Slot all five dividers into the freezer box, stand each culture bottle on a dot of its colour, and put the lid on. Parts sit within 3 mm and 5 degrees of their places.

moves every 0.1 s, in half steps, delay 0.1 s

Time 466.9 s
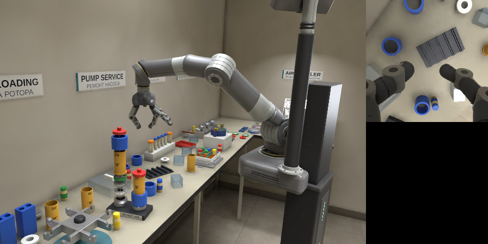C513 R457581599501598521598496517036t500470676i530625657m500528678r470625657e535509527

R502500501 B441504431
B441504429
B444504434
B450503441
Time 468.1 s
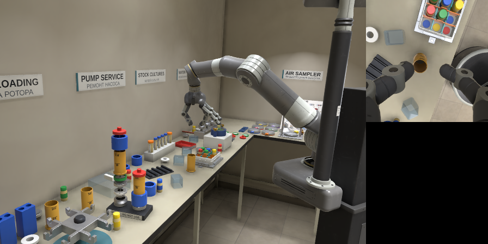C513 R520581622509598519597496478036t500470676i530625657m500528678r470625657e566509524

R505500504 B512500449
B514500441
R501500503 B516500434
B518499427
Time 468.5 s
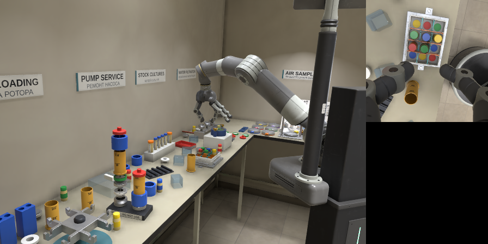C513 R539581647512598518593496463036t500470676i530625657m500528678r470625657e568508541

R502500501 B519499423
B519499422
B519499423
B518499424
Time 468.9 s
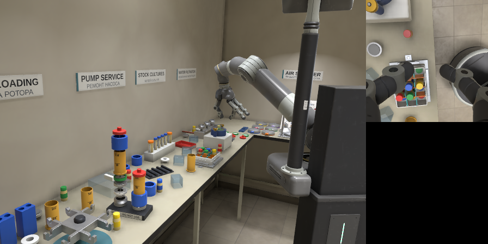C513 R571581675515598514582496443036t500470676i530625657m500528678r470625657e575509565

B517499429
B516499436
B514499444
B511500454
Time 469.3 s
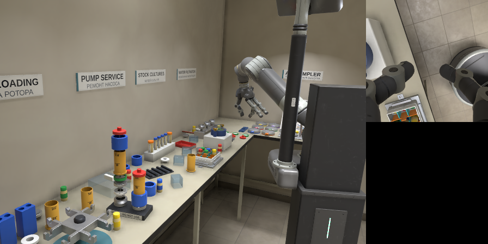C513 R605581694518598511568496427036t500470676i530625657m500528678r470625657e587508586

R499498497 B509500467
R496498498 B506500479
R496500500 B503500491
R496500498 B505500500
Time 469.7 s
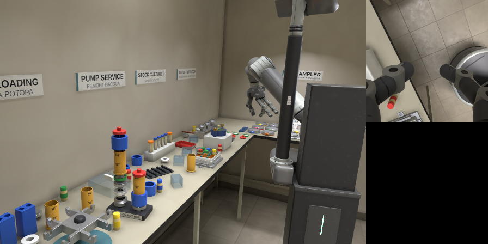C513 R621581700518598509561496421036t500470676i530625657m500528678r470625657e595508595

B513500505
B523500507
B532500507
B541500508
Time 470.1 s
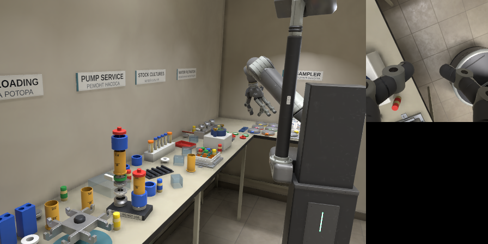C513 R619581706518598510563496422036t500470676i530625657m500528678r470625657e595508600

B549500511
B555501513
B560501515
B564501515
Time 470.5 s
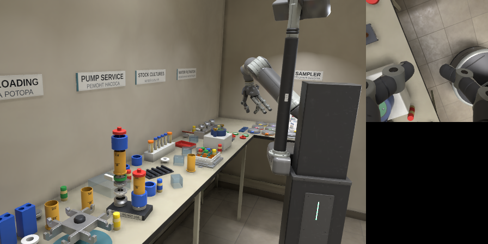C513 R617581727518598511566496425036t500470676i530625657m500528678r470625657e597508619

B566501515
B567501516
B566501516
B563501516
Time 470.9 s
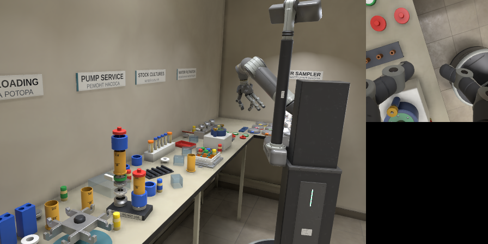C513 R613581755518598511569496428036t500470676i530625657m500528678r470625657e598509645

B559501514
B555500513
B548500512
B540500512
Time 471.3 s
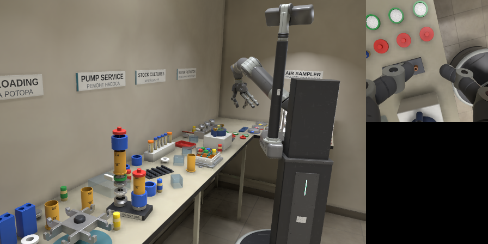C513 R609581779517598512572496431036t500470676i530625657m500528678r470625657e599509669

B532500509
B523500506
B512500504
hold
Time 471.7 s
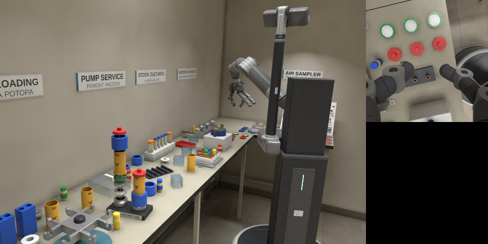C513 R606581791517598512574496433036t500470676i530625657m500528678r470625657e598509683

hold
hold
hold
hold
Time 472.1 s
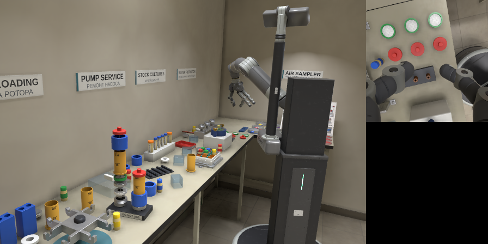C513 R606581790517598512574496433036t500470676i530625657m500528678r470625657e598509683

hold
R487514505500494500500
R474530511500486500500
R464540513500468500500
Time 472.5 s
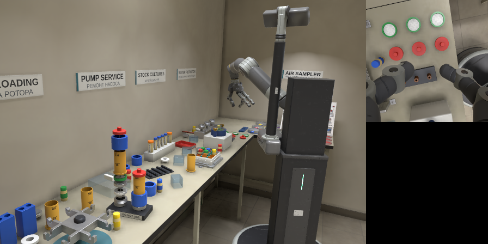C513 R604583791516598513576496435036t500470676i530625657m500528678r470625657e598509683

R460542513500450500500
R460544513500436500500
R459546515502428501500
R458546517502426501500
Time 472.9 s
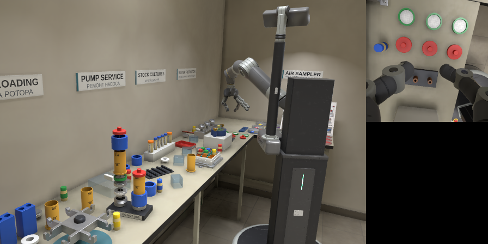C513 R594593794510598518596495471036t500470676i530625657m500528678r470625657e598510685

R459544515501428503500
R459546515501428503500
R459546515502426501500
R458546517502426501500
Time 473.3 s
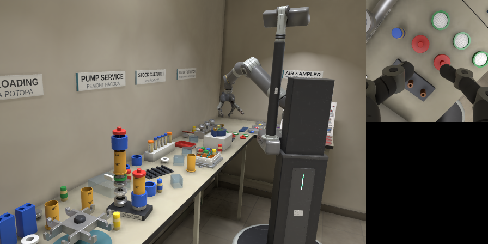C513 R585603798499598521596495527036t500470676i530625657m500528678r470625657e602509689

R460546518499428502500
R460546518499436502500
R461544516501446503500
R467538512501466503500
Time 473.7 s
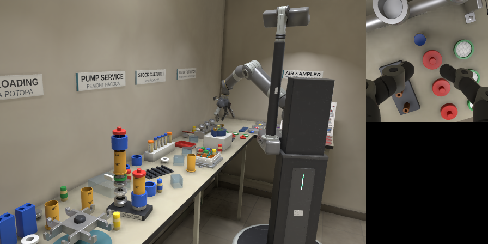C513 R575614801489598517570496572036t500470676i530625657m500528678r470625657e607513698

R476528512501484503500
R487516505
hold
R500498500500500500500
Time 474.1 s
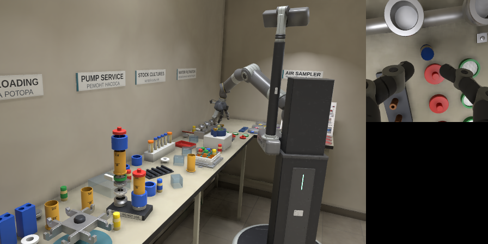C513 R571619803486598516561496579036t500470676i530625657m500528678r470625657e607518703

R500498500
hold
hold
hold
R492522510
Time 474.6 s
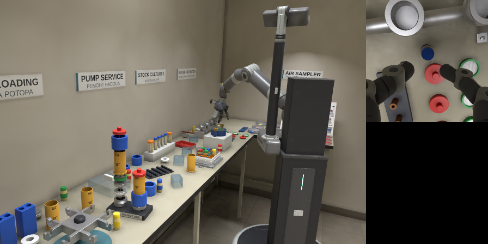C513 R571619803486598516561496579036t500470676i530625657m500528678r470625657e607518703

R484546517
R485554515
R494544508
R499524502e490514502
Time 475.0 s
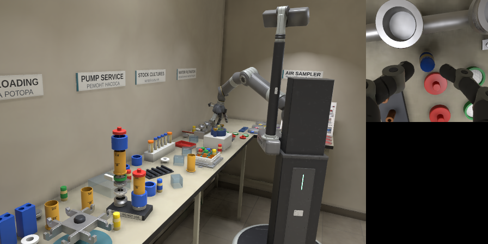C513 R568627806486598515561496579036t500470676i530625657m500528678r470625657e605524707

hold
hold
hold
hold
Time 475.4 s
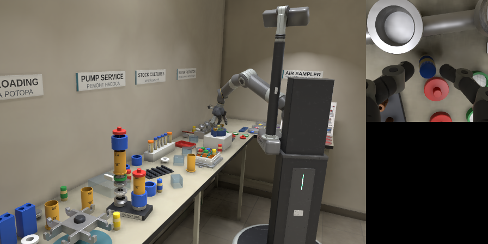C513 R568630806486598515561496579036t500470676i530625657m500528678r470625657e604526707

hold
Rt500508500m500494500
Rt500510500
Rt500505500
Rt500505500m500494500
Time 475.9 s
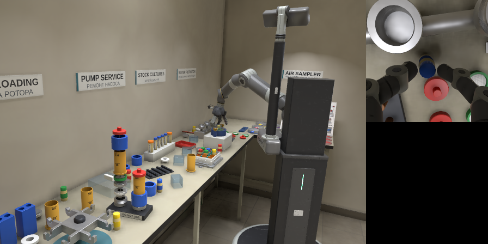C513 R568630806486598516561496579025t500476676i530625657m500524678r470625657e604526707

Rt500501500m500497499
Rt500505498i500498502m500492497r500497503
Rt500508497i500494505m500487495r500493506
Rt500510497i500491508m500486495r500493506
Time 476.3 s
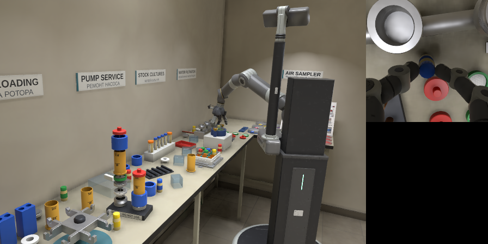C513 R568630806486598516561496579020t500478676i530624658m500521678r470624658e604526707

Rt500509497i500492507r500492506
Rt500509497i500492506r500492506
Ri500492506r500492506
Ri500493505r500492505
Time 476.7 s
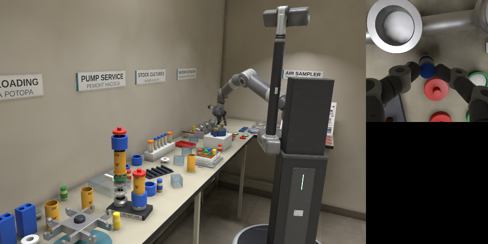C513 R568630806486598516561496579019t500478675i530613667m500520678r470614665e604526707

R500488500r500492505
R500468500r500492505
R503456493r500492505
R503456482r500492505
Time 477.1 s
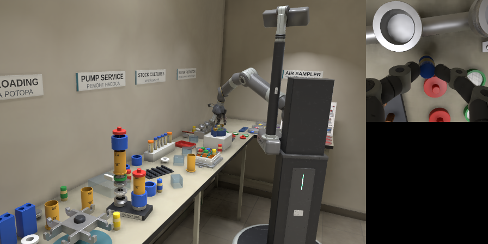C513 R568625806486598516561496579019t500478675i530606671m500520678r470605671e604525706

R507452464500496500500
R511442437500490500500
R513432417500480500500
R512430403498468499500r500500499
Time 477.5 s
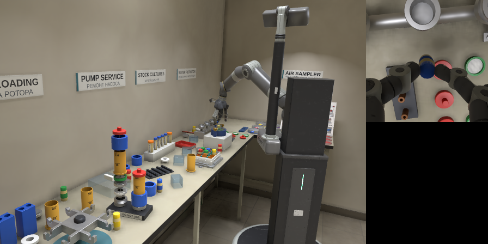C513 R570614795484598515556496583019t500478675i530606671m500520678r470598675e607513698

R512432399499458497500
R511432396498448499500
R507432395498442499500r500497501
R504436393496440498500
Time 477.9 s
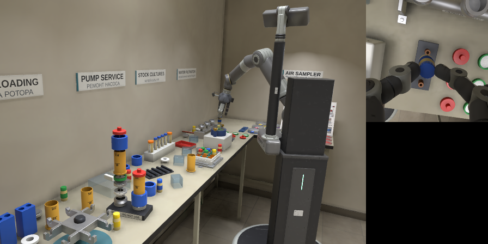C513 R573599773480597510525495597019t500478675i530606671m500520678r470598675e617494683

R495440392497438497500
R487444391499438497500
R477454389496440498500
R468468385496438498500
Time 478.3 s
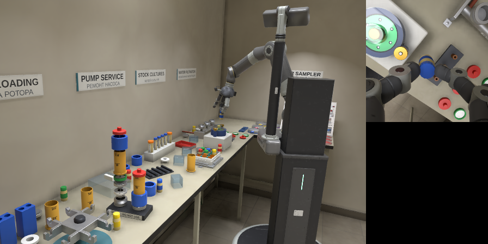C513 R571586748478598501479494598019t500478675i530606671m500520678r470595676e630483669

R462484384498438499500
R460496383498438499500
R462506384496438498500
R462514384498440499500
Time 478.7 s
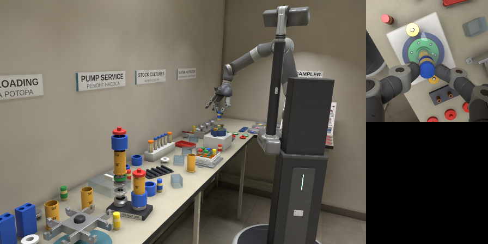C513 R564583722481598491436495577019t500478675i530606671m500520678r470595676e637479660

R464520383498440499500
R470522381498440499500e492498477
R471526382498440499500
R471528382498440499500
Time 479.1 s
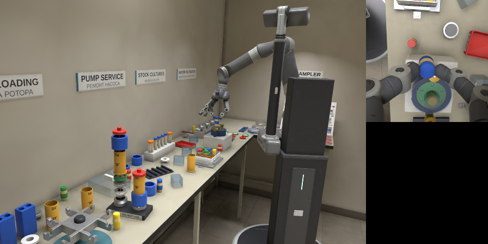C513 R557588696488598483408496540019t500478675i530606671m500520678r470595676e637478655

R474528385498440499500
R474530385499442502500
R475534383499448502500
R477538384498454499500
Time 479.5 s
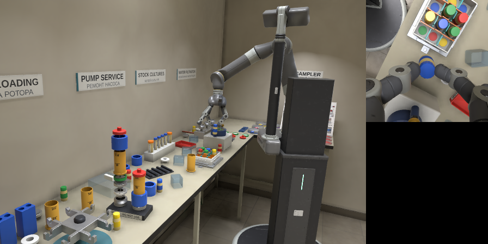C513 R551595669497598480400496495019t500478675i530606671m500520678r470595676e634478652

R478542391498464499500
R481548401499478502500
R488546421499488502500
R494542452
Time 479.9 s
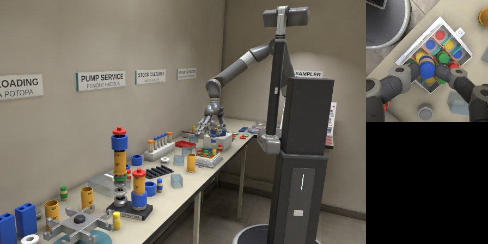C513 R547605646502598479404496471019t500478675i530606671m500520678r470595676e627480650

R496528479499498502500
R498512495
hold
hold
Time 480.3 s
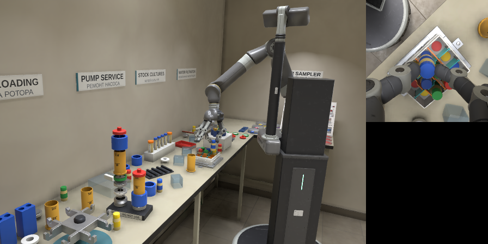C513 R546610641502598479405496469019t500478675i530606671m500520678r470595676e623482650

hold
hold
R497516501e486506496
R495534502
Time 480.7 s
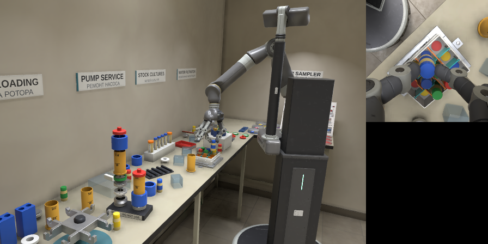C513 R546610641502598479405495469019t500478675i530606671m500520678r470595676e623482650

R496546498
R500548500500502500500
R502546501
R500540500500500500500
